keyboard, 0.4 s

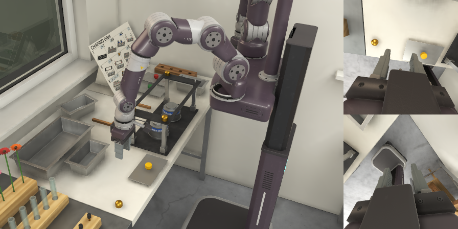R 369 838 1789, -1 100 0, 83 1 56, 46. L -146 909 1111, -6 100 3, 39 -1 92, 46. Base. Camera 1861, 2 55 83, 100 -4 0

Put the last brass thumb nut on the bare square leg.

R> d23 s5 e2 L> a4 f46 s85 k1 l2
